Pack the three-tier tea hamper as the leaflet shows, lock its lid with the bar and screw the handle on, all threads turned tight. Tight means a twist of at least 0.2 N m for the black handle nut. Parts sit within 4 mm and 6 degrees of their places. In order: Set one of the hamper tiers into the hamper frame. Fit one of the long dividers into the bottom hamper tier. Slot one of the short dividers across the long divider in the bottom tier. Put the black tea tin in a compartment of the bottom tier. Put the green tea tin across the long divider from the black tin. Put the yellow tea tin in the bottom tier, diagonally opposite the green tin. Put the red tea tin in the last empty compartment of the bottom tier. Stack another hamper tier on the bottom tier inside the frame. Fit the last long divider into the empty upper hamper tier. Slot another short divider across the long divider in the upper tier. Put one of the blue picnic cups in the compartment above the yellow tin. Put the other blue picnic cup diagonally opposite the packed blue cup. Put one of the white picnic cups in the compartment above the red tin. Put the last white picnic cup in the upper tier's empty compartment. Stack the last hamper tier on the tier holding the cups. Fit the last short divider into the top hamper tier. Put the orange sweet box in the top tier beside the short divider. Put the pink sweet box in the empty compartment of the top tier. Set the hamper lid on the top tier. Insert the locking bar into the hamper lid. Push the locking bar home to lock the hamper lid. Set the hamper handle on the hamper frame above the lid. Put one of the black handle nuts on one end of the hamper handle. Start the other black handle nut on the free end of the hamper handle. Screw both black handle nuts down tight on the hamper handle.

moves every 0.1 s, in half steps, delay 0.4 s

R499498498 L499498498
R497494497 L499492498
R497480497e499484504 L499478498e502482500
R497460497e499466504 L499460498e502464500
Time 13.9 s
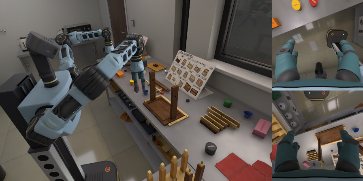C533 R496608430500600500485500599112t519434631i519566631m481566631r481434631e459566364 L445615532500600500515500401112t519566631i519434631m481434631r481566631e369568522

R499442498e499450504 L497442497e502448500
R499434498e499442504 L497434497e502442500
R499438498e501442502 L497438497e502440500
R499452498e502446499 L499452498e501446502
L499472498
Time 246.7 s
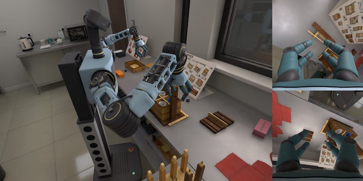C533 R542607398516597517424501565047t519468631i519532631m481532631r481468631e484587340 L504625581530595493591470471026t519522631i519479630m481481630r481521630e412594582

L419576639501452494500e470508478
L419576639501452494500e482506488
L419578639501454494500e493512494
L419578639501452494500e502512500
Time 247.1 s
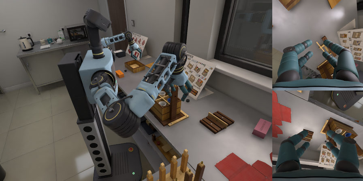C533 R542607398516597517424501565047t519468631i519532631m481532631r481468631e484587340 L491637603533594499594467495029t519523631i519478631m481478631r481523631e401595576

L421578639503452495500e514514510
L424576636503454497500e523514514
L428574627505456497500e534516523
L445566598505466497500e532516520
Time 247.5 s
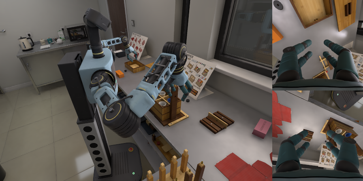C533 R542607398516597517424501565047t519468631i519532631m481532631r481468631e484587340 L481648622535594506592465516030t519523631i519477631m481477631r481523631e399596575

L461558567504476499500
L481538537
hold
hold
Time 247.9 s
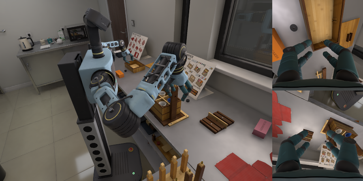C533 R542607398516597517424501565047t519468631i519532631m481532631r481468631e484587340 L469660643535593514585462537030t519523631i519477631m481477631r481523631e402599577

L500500500
hold
hold
hold
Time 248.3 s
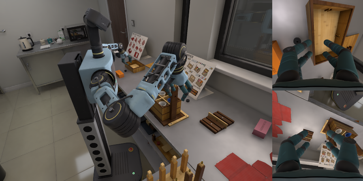C533 R542606398516597517424501565047t519468631i519532631m481532631r481468631e484587340 L464668652534592519580462545030t519523631i519477631m481477631r481523631e406600579

hold
L501498496
hold
hold
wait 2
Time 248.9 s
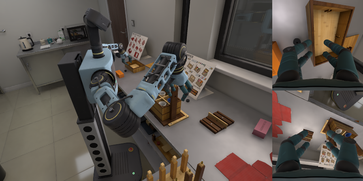C533 R542607398516597517424501565047t519468631i519532631m481532631r481468631e484587340 L465668653533592520580461545030t519523631i519477631m481477631r481523631e406600579

L497524497t500494500i500505500m500505500r500496500
L495548495500500498500
L495568495t500494500i500505500m500505500r500496500
L497568495t500494500i500505500m500505500r500496500
L497550497t500494500i500505500m500505500r500496500
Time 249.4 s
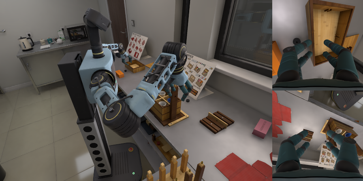C533 R542607398516597517424501565047t519468631i519532631m481532631r481468631e484587340 L465668652533592520580461545030t519523631i519477631m481477631r481523631e406600579

Lt500494500i500505500m500505500r500496500
Lt500494500i500505500m500505500r500496500
Lt500494500i500505500m500505500r500496500
Lt500499499i500505500m500505500r500496500
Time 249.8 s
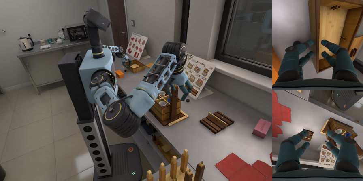C533 R542607398516597517424501565047t519468631i519532631m481532631r481468631e484587340 L465678652534592519580461545016t519515631i519483631m481483631r481519631e407602579

Li500502500m500505500r500496500
Li500500499m500500499r500496500
Lm500499499r500496500
Lt500489496i500516493m500516493r500486494
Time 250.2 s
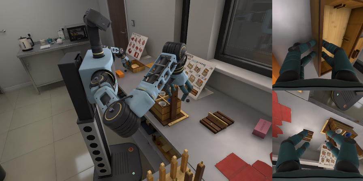C533 R542607398516597517424501565047t519468631i519532631m481532631r481468631e484587340 L465680652534592520580461545006t519510632i519488631m481488631r481514631e408602580

L499496498t500479489i500531482m500532481r500472483
L505482489t500472483i500540471m500541470r500463472
L515468473i500538472m500538471e478494489
L536458437m500537472r500463472e463486481
L555456398i500536473m500536473r500463471e456478477
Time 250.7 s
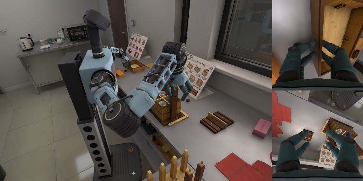C533 R542607398516597517424501565047t519468631i519532631m481532631r481468631e484587340 L465680652534592520580461545005t519510631i519489630m481489631r481511631e408602580

L576454366e457472475
L586456348e466472479
L592460341499502498500e479478487
L593464337e493482496
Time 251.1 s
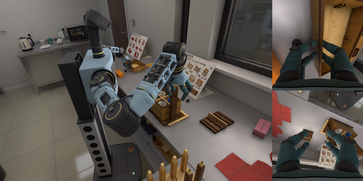C533 R542606398516597517424501565047t519468631i519532631m481532631r481468631e484587340 L466678649533592519580461546001t519509631i519492630m481493630r481510631e406601579

L593464335e505488503
L593464335e520494513
L593464335e534498523
L593464335e552504531
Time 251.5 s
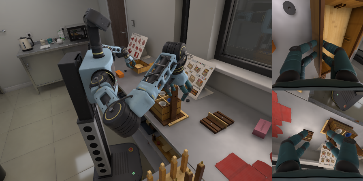C533 R542606398516597517424501565047t519468631i519532631m481532631r481468631e484587340 L479672628533592520580462545001t519509631i519492630m481493630r481510631e400597576

L593464335e571504540
L593464337501504496500e594506543
L593464337e616502547
L593464337e640502542
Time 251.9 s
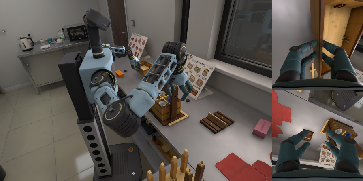C533 R542607398516597517424501565047t519468631i519532631m481532631r481468631e484587340 L493667603533592519581462545001t519509631i519492630m481493630r481510631e403595577

L590464339499502498500
L590464339
L590464339
L590466339500502498500i500535474r500462470e700490481
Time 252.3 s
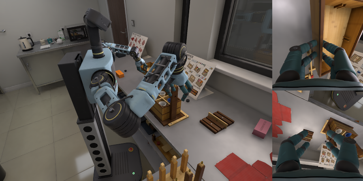C533 R542607398516597517424501565047t519468631i519532631m481532631r481468631e484587340 L508662578533592519581461544001t519509631i519492630m481493630r481510631e416596584

L591466337e698484455
L591464337e690482437
L591464337e679482416
L590464339e665482396
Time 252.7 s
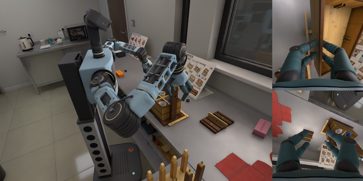C533 R542607398516597517424501565047t519468631i519532631m481532631r481468631e484587340 L522657554533592519581462544001t519509631i519492630m481493630r481510631e442596588

L590464339499502496500e648486383
L589464338499504496500e633486368
L581462334e614484361
L563464332
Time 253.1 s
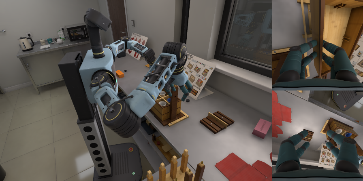C533 R542607398516597517424501565047t519468631i519532631m481532631r481468631e484587340 L537652529533592519581462544001t519509631i519492630m481493630r481510631e472594579

L517468337
L465474346
L409484367
L369490388
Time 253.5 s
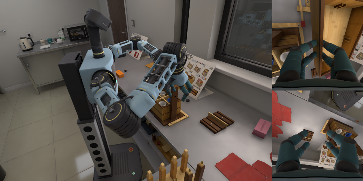C533 R542607398516597517424501565047t519468631i519532631m481532631r481468631e484587340 L551647504533592519582462543001t519509631i519492630m481493630r481510631e494591560

L346496405t499473483i500535475m500535474r500462469
L341498416e514482433
L363504430e511472437
L391508447e508476442
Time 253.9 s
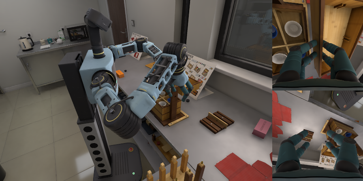C533 R542607397516597517424501565047t519468631i519532631m481532631r481468631e484587340 L550643479534592518582462543001t519509631i519492630m481493630r481510631e504590541

L429508469e504486458
hold
hold
hold
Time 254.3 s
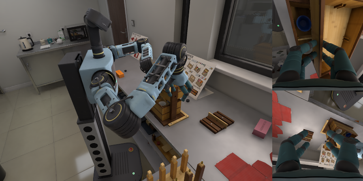C533 R542607397516597517424501565047t519468631i519532631m481532631r481468631e484587340 L527643465535592518581461543001t519509630i519492630m481493630r481510631e507588531

hold
hold
hold
Lr500462468
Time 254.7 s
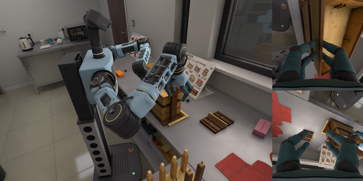C533 R542607397516597517424501565047t519468631i519532631m481532631r481468631e484587340 L518644460535592518582461543001t519509631i519492630m481493630r481510631e507586526

L497498503
L495498505
hold
L495496503503500497500
hold
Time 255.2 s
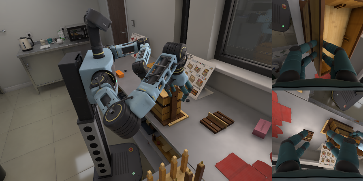C533 R542607397516597517424501565047t519468631i519532631m481532631r481468631e484587340 L518644461534592518582461543001t519509631i519492630m481493630r481510631e507586526

hold
L498498501500500498500
hold
L497502503
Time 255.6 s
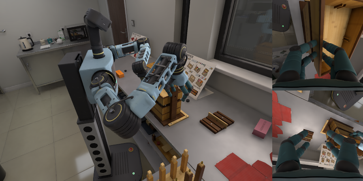C533 R542607397516597517424501565047t519468631i519532631m481532631r481468631e484587340 L518644461534592518582461542001t518509630i519492630m481492630r481510631e507586527

L495508503500502500500
L493514502500504502500
L494516501497502503500
L494514499495502505500t500473483i500534476m500535475r500462467
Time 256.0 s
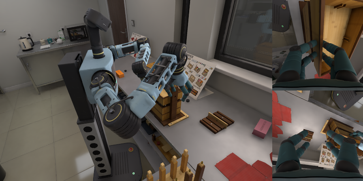C533 R542607397516597517424501565047t519468631i519532631m481532631r481468631e484587340 L518644461535592518582461542001t518509630i519492630m481492630r481510631e507586526

L497510497493500504500
L497504497493500504500
L496502501
L497500505
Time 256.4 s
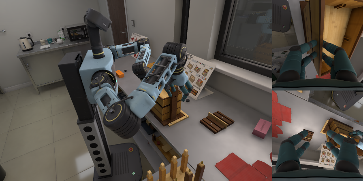C533 R542607397516597517424501565047t519468631i519532631m481532631r481468631e484587340 L518647461533593517583463542001t518509630i519492630m481492630r481510631e507587527

L496500509
L497500512
L501498513502500499500
L502500511504500499500
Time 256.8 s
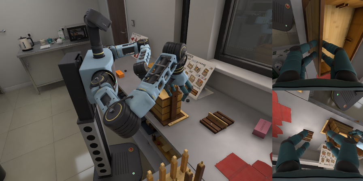C533 R542607398516597517424501565047t519468631i519532631m481532631r481468631e484587340 L517648461530594514584467543001t519509630i519492630m481492630r481509630e507589529

L502504509505500497500
L499506506505500495500
L497504503506500493500
L497504503506500493500
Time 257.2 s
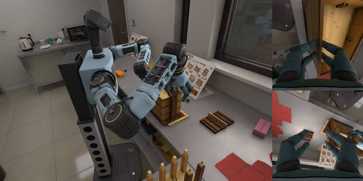C533 R542607397516597517424501565047t519468631i519532631m481532631r481468631e484587340 L518648461530594514584467543001t519509630i519492630m481492630r481509630e507589530

hold
hold
L497502503501500496500
hold
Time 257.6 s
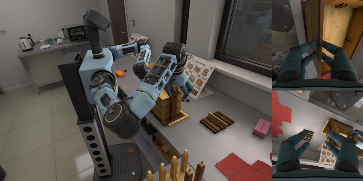C533 R542607397516597517424501565047t519468631i519532631m481532631r481468631e484587340 L517649461531594516584465542001t519509630i519492630m481492630r481509630e507589529

hold
hold
L499502506500500500500t500484492i500521489m500522488r500475484
Lt500498499i500502499m500502499r500497499
Lt500502500i500498500m500498500r500502500
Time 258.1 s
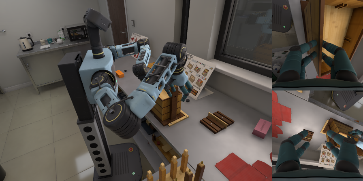C533 R542607397516597517424501565047t519468631i519532631m481532631r481468631e484587340 L517649461533593517583463542001t519509630i519492630m481492630r481509630e507588528

L499496506t500504500i500496500m500496500r500504500
L497466503t500507500i500493500m500492500r500507500
L498426501t500508500i500492500m500491500r500508500
L498378500t500505500i500493500m500492500r500505500e485418501
L497346503i500496500m500496500e472382506
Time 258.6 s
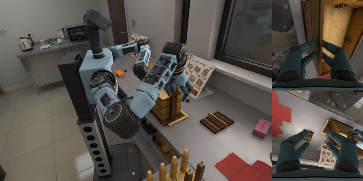C533 R542607397516597517424501565047t519468631i519532631m481532631r481468631e484587340 L517649461532593516583464542004t519511631i519490630m481490631r481511631e507588528

L497330520498500500500m500499500e457366525
L497332545496500501500e444378552
L499362590491500504500e439422600
L503398632488502505500t500500501i500500501
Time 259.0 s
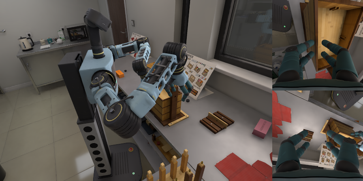C533 R542607398516597517424501565047t519468631i519532631m481532631r481468631e484587340 L518640462533593516583464542020t519518631i519483630m481482631r481518631e507584528

L505440666484502508500
L507470683484502508500
L507488691484502508500
L507494691484502508500
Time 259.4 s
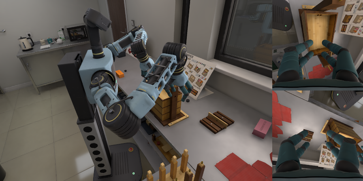C533 R542607397516597517424501565047t519468631i519532631m481532631r481468631e484587340 L518615466533593515583464542021t519519631i519481630m481481631r481519631e499565535

L505496693484502508500
L505498693483500510500
L504498694484500508500
L503500690486500509500
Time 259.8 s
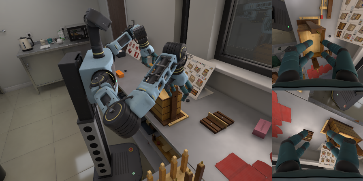C533 R542607398516597517424501565047t519468631i519532631m481532631r481468631e484587340 L519608492529596505585472544022t519519631i519481631m481481631r481519631e487570562

L503498667488502507500
L502500638490502506500
L501500591
L498500549498500501500
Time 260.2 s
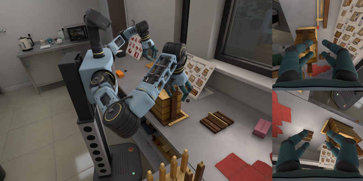C533 R542607398516597517424501565047t519468631i519532631m481532631r481468631e484587340 L521607521524597495587480545021t519519631i519481631m481481631r481519631e465581581

hold
hold
hold
hold
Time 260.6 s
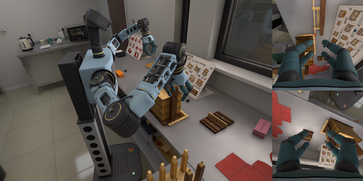C533 R542607398516597517424501565047t519468631i519532631m481532631r481468631e484587340 L522607544521597488588487545021t519519631i519481631m481481631r481519631e452587586

hold
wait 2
L499500498
hold
hold
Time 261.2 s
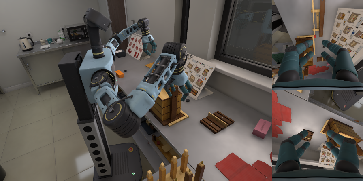C533 R542607398516597517424501565047t519468631i519532631m481532631r481468631e484587340 L522607546521597488588487546021t519519631i519481631m481481631r481519631e450587587

hold
L498498500 B500499501
B501495509
B503487525
B505478543
B507470558
B508466566
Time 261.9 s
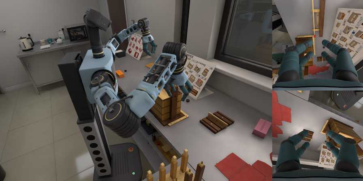C533 R542607398516597517424501565047t519468631i519532631m481532631r481468631e484587340 L522607546521597488588487546021t519519631i519481631m481481631r481519631e451587586

B509464569
B509466566
B507470558
B505477544
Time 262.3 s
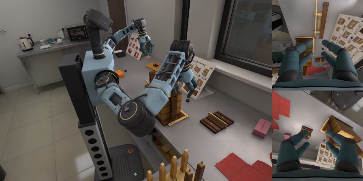C533 R553606404514597519416501555047t519468631i519532631m481532631r481468631e506587339 L513607548522597491581487557021t519519631i519481631m481481631r481519631e435587577

B503486526
hold
hold
hold
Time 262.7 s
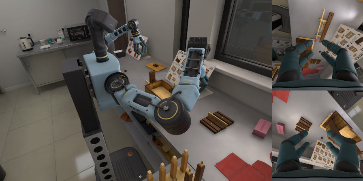C533 R565607412511597521409501540047t519468631i519532631m481532631r481468631e526587341 L503607548523597494571487569021t519519631i519481631m481481631r481519631e423587567

hold
hold
hold
R516522504498522501500t500511500i500490500m500489500r500511500
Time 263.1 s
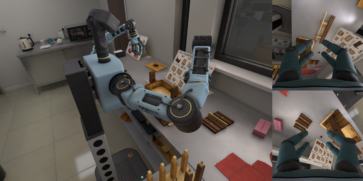C533 R568607415510597522407501536047t519468631i519532631m481532631r481468631e532587342 L500607548524597496568487572021t519519631i519481631m481481631r481519631e419587563

R532546512495548503500t500513500i500488500m500488500r500512500
R554578521493580504500t500513500i500488500m500488500r500512500
R572600526492602506500t500506500i500489500m500489500r500511500
R584616528492618508500t500506500i500495500m500495500r500505500
